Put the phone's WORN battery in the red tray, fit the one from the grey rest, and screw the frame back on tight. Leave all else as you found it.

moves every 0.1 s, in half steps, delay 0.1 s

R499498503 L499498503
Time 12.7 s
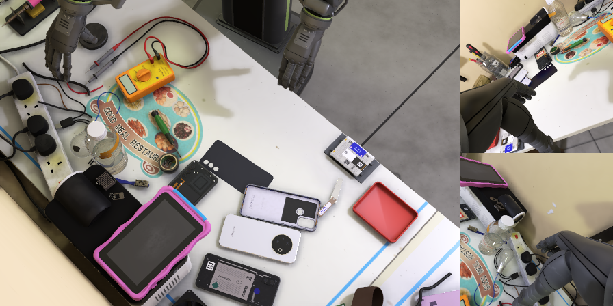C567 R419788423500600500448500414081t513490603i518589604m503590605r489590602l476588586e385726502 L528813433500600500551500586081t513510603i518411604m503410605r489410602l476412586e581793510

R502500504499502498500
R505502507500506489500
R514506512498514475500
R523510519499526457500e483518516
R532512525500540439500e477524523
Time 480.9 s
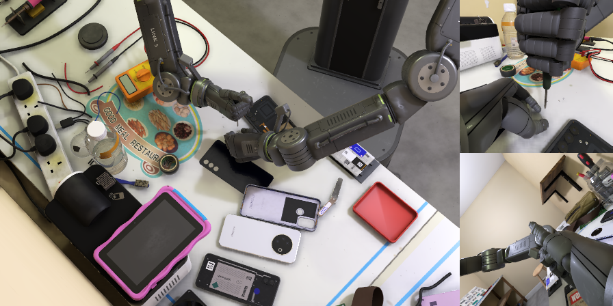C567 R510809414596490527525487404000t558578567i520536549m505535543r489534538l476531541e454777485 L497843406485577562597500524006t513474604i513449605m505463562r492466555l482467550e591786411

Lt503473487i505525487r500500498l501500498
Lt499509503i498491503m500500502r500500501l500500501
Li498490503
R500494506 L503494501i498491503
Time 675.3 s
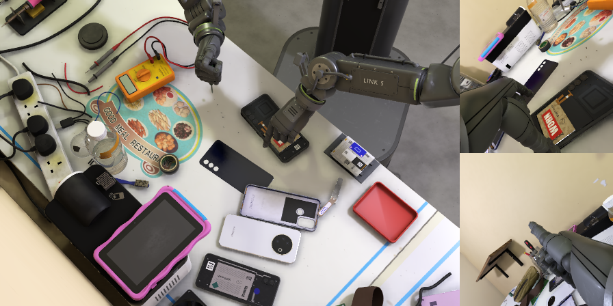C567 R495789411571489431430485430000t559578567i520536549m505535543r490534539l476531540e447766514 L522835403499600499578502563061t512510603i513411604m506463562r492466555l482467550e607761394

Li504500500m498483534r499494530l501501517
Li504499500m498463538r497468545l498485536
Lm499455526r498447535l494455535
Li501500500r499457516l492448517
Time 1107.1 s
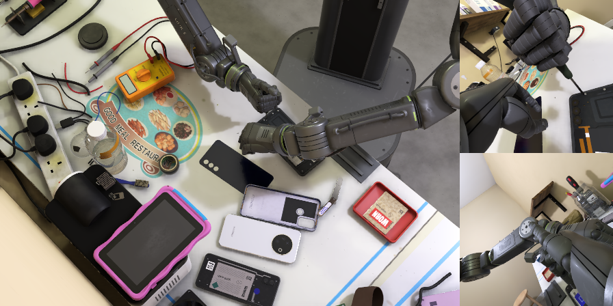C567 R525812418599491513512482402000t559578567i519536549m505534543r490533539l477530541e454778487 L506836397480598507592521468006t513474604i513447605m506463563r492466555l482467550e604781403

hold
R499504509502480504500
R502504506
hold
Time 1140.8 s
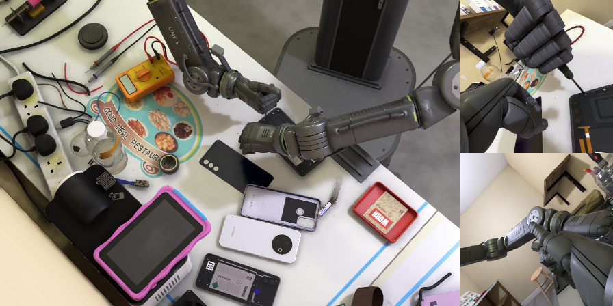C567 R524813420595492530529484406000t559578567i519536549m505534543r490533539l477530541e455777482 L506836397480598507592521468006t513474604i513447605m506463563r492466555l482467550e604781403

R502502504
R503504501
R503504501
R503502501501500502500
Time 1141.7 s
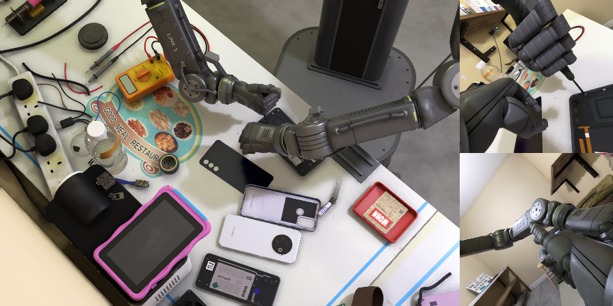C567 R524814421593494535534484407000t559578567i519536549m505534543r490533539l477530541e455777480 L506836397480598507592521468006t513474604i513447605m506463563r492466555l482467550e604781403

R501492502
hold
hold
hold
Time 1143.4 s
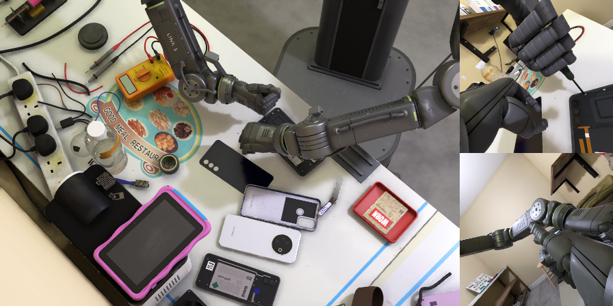C567 R524814421593494535534484407000t559578567i519536549m505534543r490533539l477530541e455777480 L506836397480598507592521468006t513474604i513447605m506463563r492466555l482467550e604781403

R502506495502520499500
R503506492501530497500
R504504490501538497500
R505504487501544497500
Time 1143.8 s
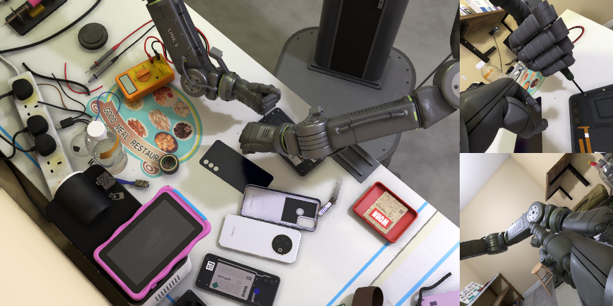C567 R525814419598495521520484403000t559578567i519536549m505534544r490533539l477530541e454778485 L506836397480598507592521468006t513474604i513447605m506463563r492466555l482467550e604781403

R505504485501548497500
R503504486501548497500
R503504486501548497500
R502504484501548497500e512530545
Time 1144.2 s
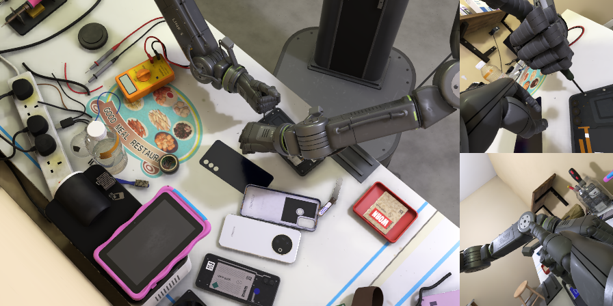C567 R525814415600494494493483402000t559578567i519536549m505534544r490533539l477530541e454781494 L506836397480598507592521468006t513474604i513447605m506463563r492466555l482467550e604781403

R500504485501548497500
R500504485501548497500
R498504486501548497500
R498504486501550497500
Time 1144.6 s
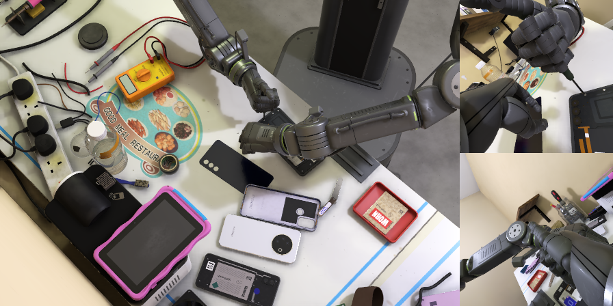C567 R525814411594494466466484407000t559578567i519536549m505534543r490533539l477530541e458787502 L506836397480598507592521468006t513474604i513447605m506463563r492466555l482467550e604781403

R496504486499550498500
R494504485499554498500
R494504485499556498500
R489504485501560497500
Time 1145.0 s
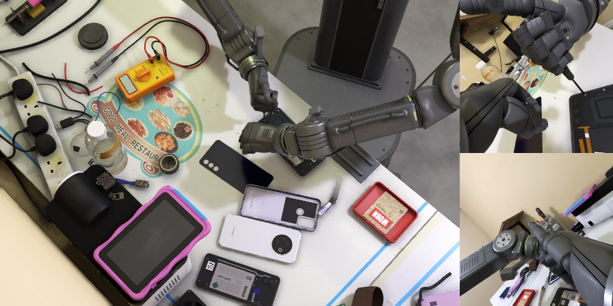C567 R524814408580494440440484422000t559578567i519536549m505534543r490533539l477530541e468798512 L506836397480598507592521468006t513474604i513447605m506463563r492466555l482467550e604781403

R487504484501564497500e607570544
R485504485499566498500
R486504486499566498500
R483504490499566498500
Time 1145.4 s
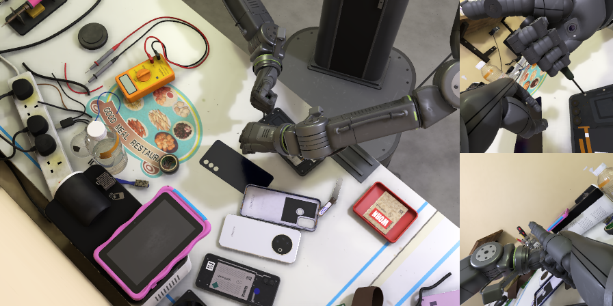C567 R520814404552494415416484449000t559578567i519536549m505534543r490533539l477530541e486809518 L506836397480598507592521468006t513474604i513447605m506463563r492466555l482467550e604781403

R481504491499566498500
R482504493499566498500
R480504493499566498500e608532472
R481504495499566498500e594524461
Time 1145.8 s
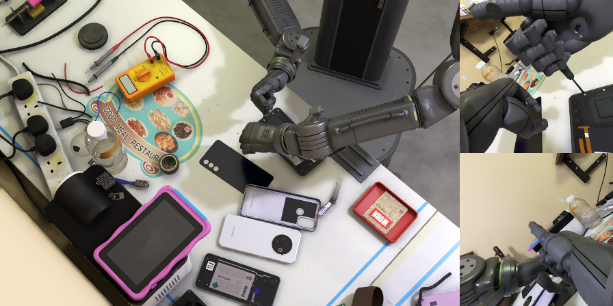C567 R516814402517494402403484484000t559578567i519536549m505534543r490533539l477530541e505816517 L506836397480598507592521468006t513474604i513447605m506463563r492466555l482467550e604781403

R480504498499566498500e588518450
R480504500499562498500
R483504501499556498500
R486504504497548499500
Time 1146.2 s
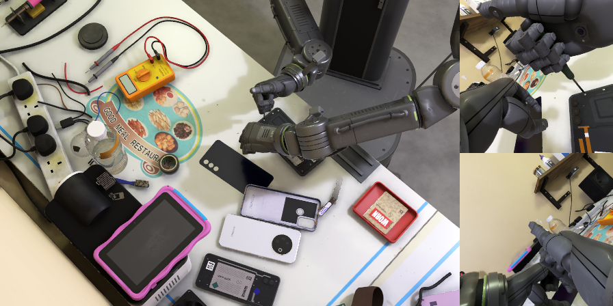C567 R511814401481494402403484520000t559578567i519536549m505534543r490533539l477530541e519818509 L506836397480598507592521468006t513474604i513447605m506463563r492466555l482467550e604781403

R489504505497538499500
R493500503497526499500
R496496500
R498492501
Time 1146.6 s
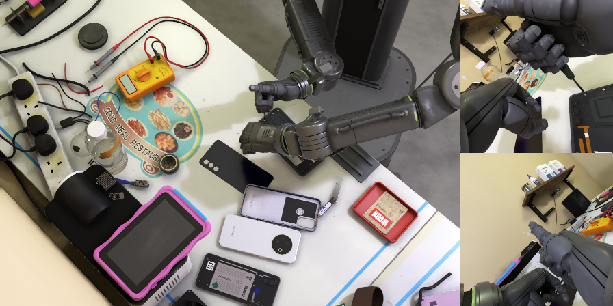C567 R509814401464494407408484536000t559578567i519536549m505534543r490533539l477530541e526818504 L506836397480598507592521468006t513474604i513447605m506463563r492466555l482467550e604781403

R499488503
hold
R501494502
hold
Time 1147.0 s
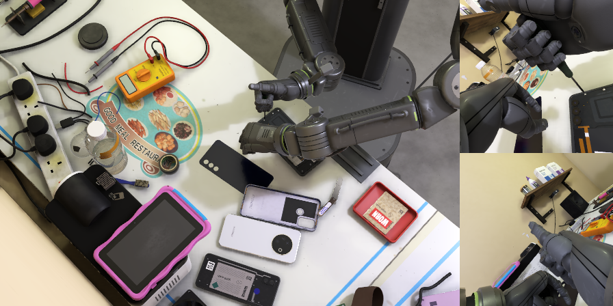C567 R509812402463494407408485537000t559578567i519536549m505534543r490533539l477530541e526818504 L506836397480598507592521468006t513474604i513447605m506463563r492466555l482467550e604781403

hold
hold
R512498502500464500500
R524496501500430500500e394496558
R535496505500404500500e347484569
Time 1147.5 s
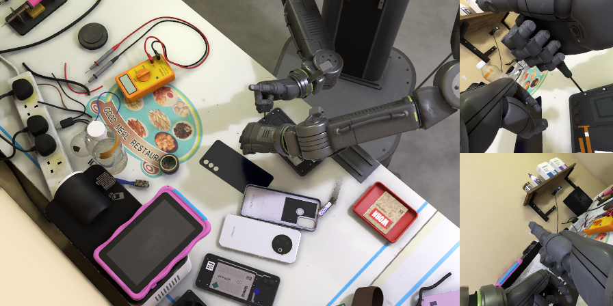C567 R511812401479494402404485521000t559578567i519536549m505534543r490533539l477530541e520818508 L506836397480598507592521468006t513474604i513447605m506463563r492466555l482467550e604781403

R537496511500396500500
R537500515500394500500
R536500519498392501500
R534502525498392501500
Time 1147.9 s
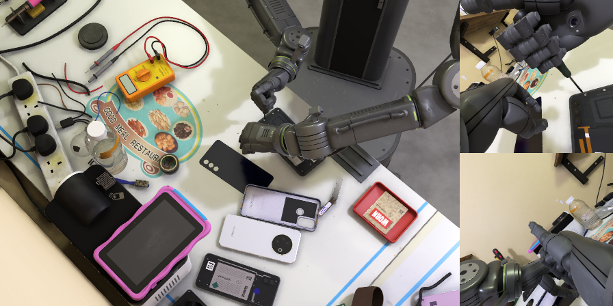C567 R519812403539492408409485462000t559578567i519536549m505534543r490533539l477530541e491812517 L506836397480598507592521468006t513474604i513447605m506463563r492466555l482467550e604781403

R527504528501398502500
R516508522503428503500
R505510513505462502500
hold
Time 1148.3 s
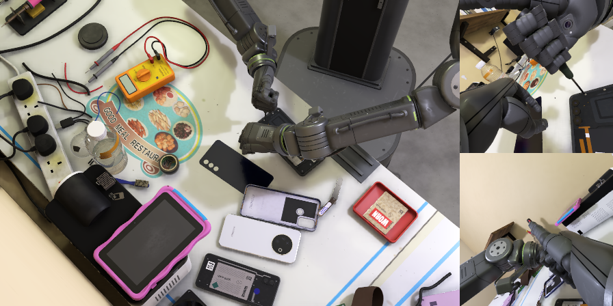C567 R523813407576493435435484426000t559578567i519536549m505534543r490533539l477530541e471800513 L505836397480598507592521468006t513474604i513447605m506463563r492466555l482467550e604781403

R503504503
hold
R501504502
hold
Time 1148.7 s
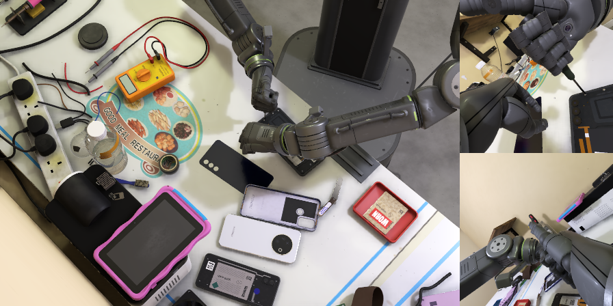C567 R524814407577494436436485424000t559578567i519536549m505534543r490533539l477530541e470799513 L506836397480598507592521468006t513474604i513447605m506463563r492466555l482467550e604781403

hold
hold
R503496501
R503494501
R503492501
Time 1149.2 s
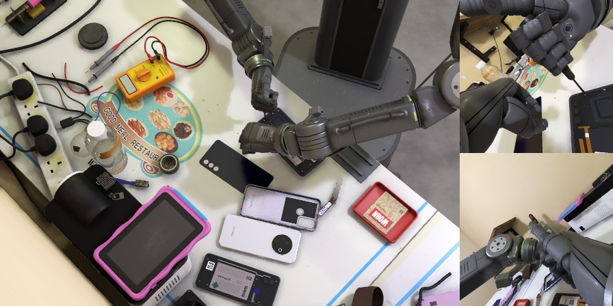C567 R523814407577494436436485424000t559578567i519536549m505534543r490533539l477530541e470799513 L506836397480598507592521468006t513474604i513447605m506463563r492466555l482467550e604781403

R501492502
hold
hold
R503500501
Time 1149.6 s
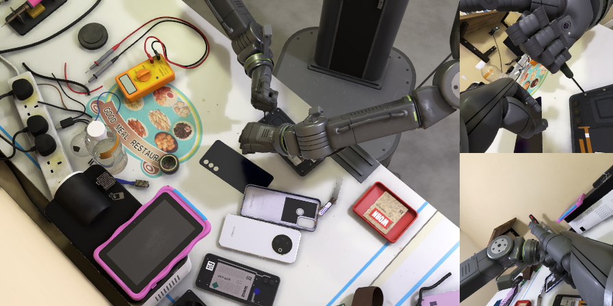C567 R523813407577494436436485424000t559578567i519536549m505534543r490533539l477530541e470799513 L506836397480598507592521468006t513474604i513447605m506463563r492466555l482467550e604781403

R503502501
R503504501
hold
R501504502
hold
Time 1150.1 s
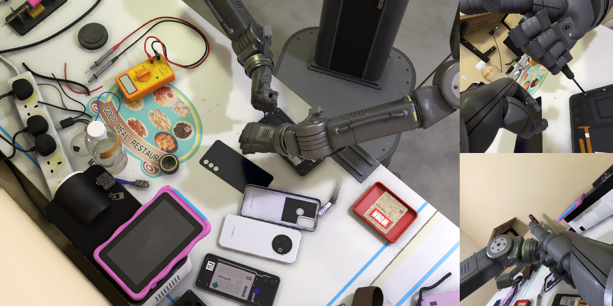C567 R523813407577494436436485424000t559578567i519536549m505534543r490533539l477530541e470799513 L506836397480598507592521468006t513474604i513447605m506463563r492466555l482467550e604781403

R503502501
hold
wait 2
R501496502
R501492502
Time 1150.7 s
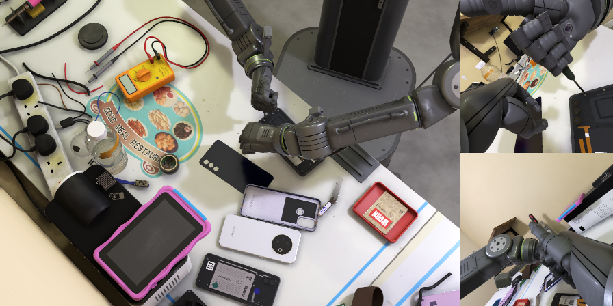C567 R523814407577494436436485424000t559578567i519536549m505534543r490533539l477530541e470799513 L506836397480598507592521468006t513474604i513447605m506463563r492466555l482467550e604781403

hold
R503492501
R503496501498500501500
hold
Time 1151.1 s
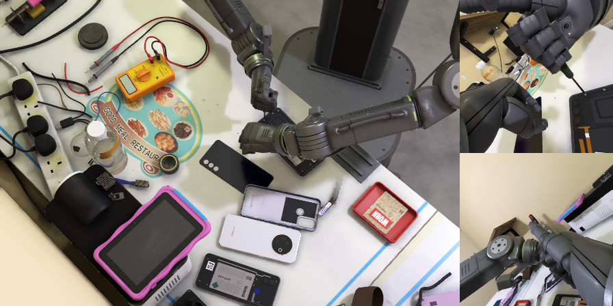C567 R523813407577494436436485425000t559578567i519536549m505534543r490533539l477530541e470799513 L506836397480598507592521468006t513474604i513447605m506463563r492466555l482467550e604781403

hold
R502500499
R502502499
R503504501
R501504502
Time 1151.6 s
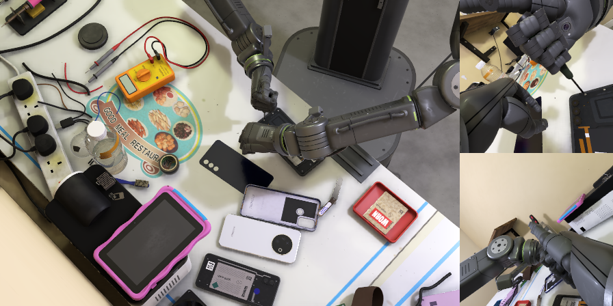C567 R523813407577493436436484425000t559578567i519536549m505534543r490533539l477530541e470799513 L506836397480598507592521468006t513474604i513447605m506463563r492466555l482467550e604781403

R501504502
hold
hold
hold
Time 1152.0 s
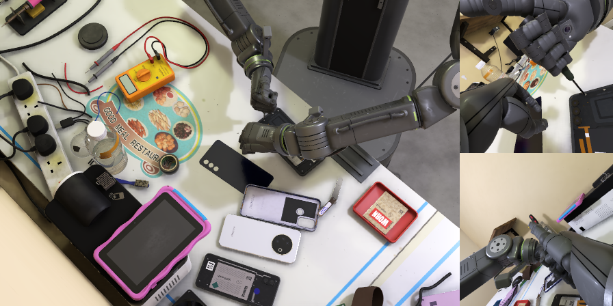C567 R523814407577494436436484425000t559578567i519536549m505534543r490533539l477530541e470799513 L506836397480598507592521468006t513474604i513447605m506463563r492466555l482467550e604781403

R503502501
R502504504
R502508504
R498508501500508500500
R497508497499518498500
R495506493499530498500e544532516
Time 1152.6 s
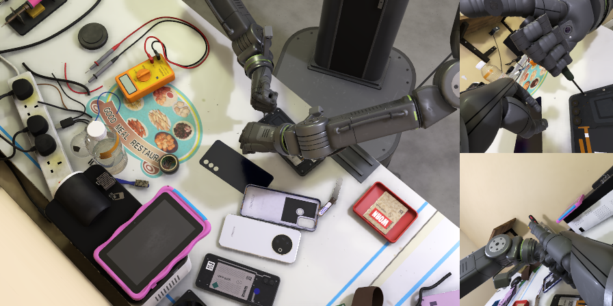C567 R523814407574494433433484427000t559578567i519536549m505534544r490533539l477530541e472801514 L506836397480598507592521468006t513474604i513447605m506463563r492466555l482467550e604781403

R492506492499538498500
R492506490499542498500
R490506491498546496500
R488506492498546496500
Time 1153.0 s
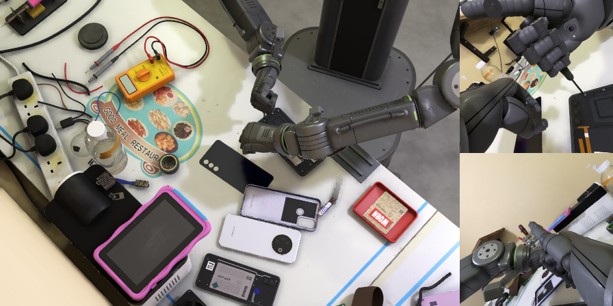C567 R521814404557494418419483444000t559578567i519536549m505534543r490533539l477530541e482807517 L506836397480598507592521468006t513474604i513447605m506463563r492466555l482467550e604781403

R488506492498548496500
R487506495499548498500
R487508495499548498500
R486506497499548498500
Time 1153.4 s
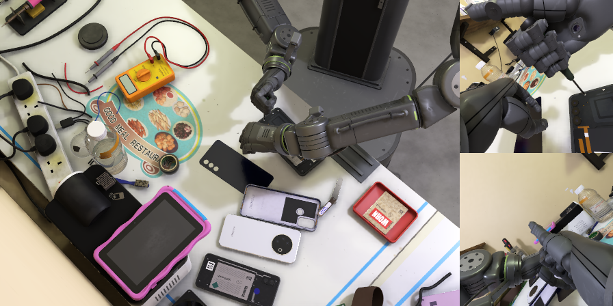C567 R518814402533495406407483469000t559578567i519536549m505534544r490533539l477530541e496813517 L506836397480598507592521468006t513474604i513447605m506463563r492466555l482467550e604781403

R486506497499546498500
R484506498497546499500
R484506498497546499500
R485506500497548499500
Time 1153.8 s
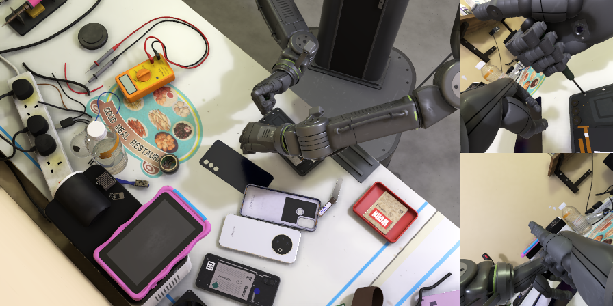C567 R514814401506495400402483495000t559578567i519536549m505534544r490533539l477530541e509817515 L506836397480598507592521468006t513474604i513447605m506463563r492466555l482467550e604781403

R485506500497548499500
R484506503497548499500e561508459
R484506503497546499500
R486506504497542499500
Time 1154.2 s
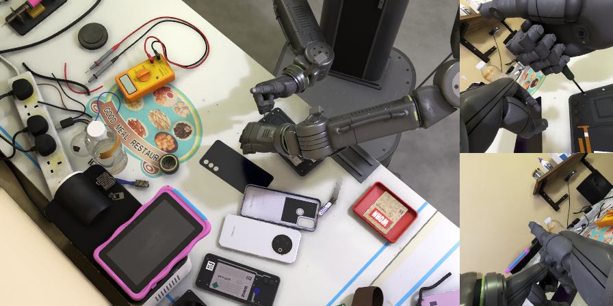C567 R511814401479495402404483522000t559578567i519536549m505534543r490533539l477530541e520818508 L506836397480598507592521468006t513474604i513447605m506463563r492466555l482467550e604781403

R489506505497534499500e553500467
R493506505496522500500e539498479
hold
hold
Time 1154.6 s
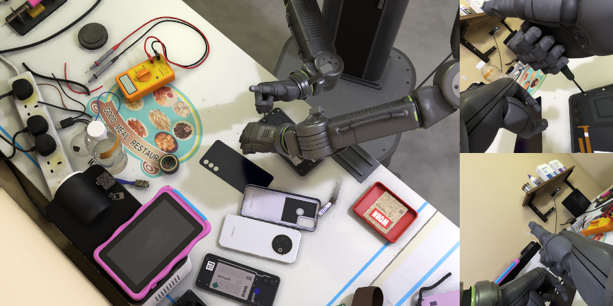C567 R509814402465495407408484536000t559578567i519536549m505534543r490533539l477530541e527818505 L506836397480598507592521468006t513474604i513447605m506463563r492466555l482467550e604781403

R500506504497502499500
hold
R501506502
hold
R501502502
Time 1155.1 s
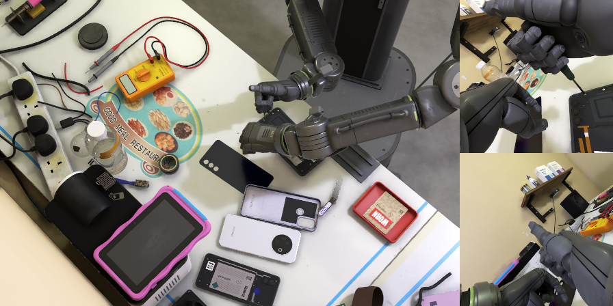C567 R509814402464495407408484536000t559578567i519536549m505534543r490533539l477530541e527818504 L506836397480598507592521468006t513474604i513447605m506463563r492466555l482467550e604781403

R501496502
R500492500
R500488500
R501488502
hold
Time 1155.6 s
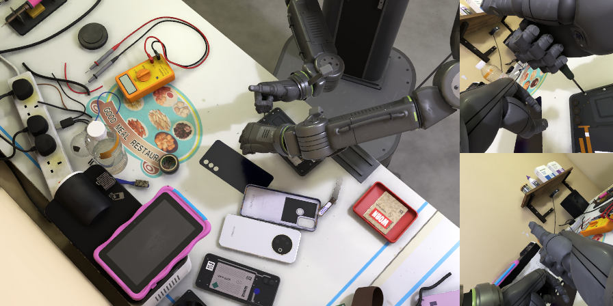C567 R509813401464494407408484537000t559578567i519536549m505534543r490533539l477530541e528818504 L506836397480598507592521468006t513474604i513447605m506463563r492466555l482467550e604781403

hold
R501498502
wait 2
R490494498 L473500487
R484492492500496500500 L443498472
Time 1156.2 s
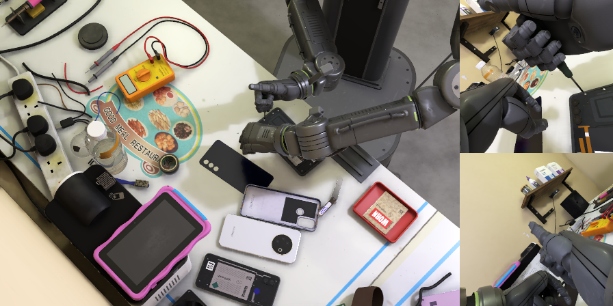C567 R509813401464494407408484537000t559578567i519536549m505534543r490533539l477530541e528818504 L506836397480598507592521468006t513474604i513447605m506463563r492466555l482467550e603781404

R481492486500478500500 L421498462e389482529
R488496486500454500500e414502527 L421498462e378470536
R493498488500436500500e376494541 L443498474e408472530
R499498492500426500500e369484544
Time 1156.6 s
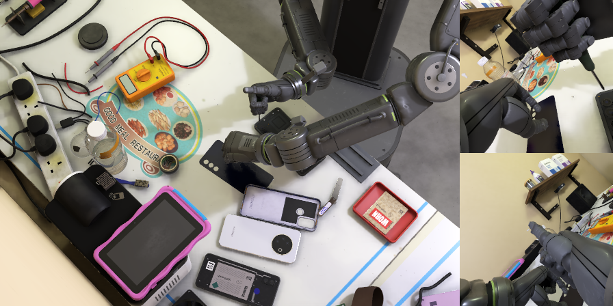C567 R506812398479494402404485522000t559578567i519536549m505534543r490533539l477530541e516818508 L493836390480598508592521467006t513474604i513447605m506463563r492466555l482467550e585777409

R501498493500422500500
R502498495500422500500
R501498497501422502500
R498502501500426500500
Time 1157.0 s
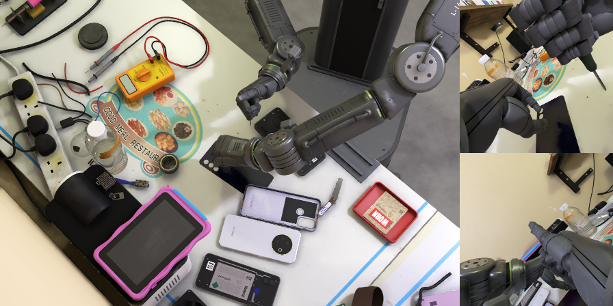C567 R508811397524493403404484478000t559578567i519536549m505534543r490533539l477530541e494813514 L491836389480598507592521468006t513474604i513447605m506463563r492466555l482467550e583777410

R494508500500446500500
R490514498
R492516497
R497514499
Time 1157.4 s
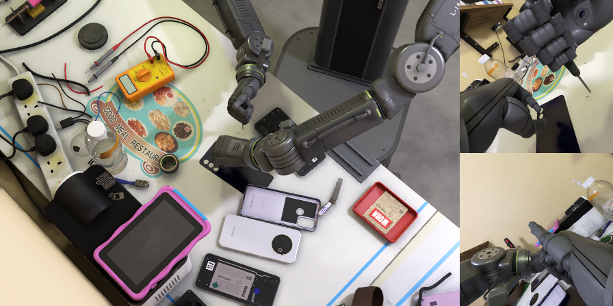C567 R507813397550493414414485451000t559578567i519536549m505534543r490533539l477530541e482807514 L491836389480598507592521468006t513474604i513447605m506463563r492466555l482467550e583777410

hold
hold
R503500501
hold
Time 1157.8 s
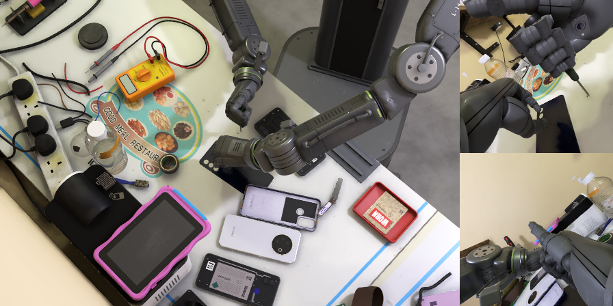C567 R507814397551493414414484451000t559578567i519536549m505534543r490533539l477530541e481807513 L491836389480598507592521468006t513474604i513447605m506463563r492466555l482467550e583777410

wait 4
R503498501
hold
hold
R503500501
R501502502
R500504500
R498504501
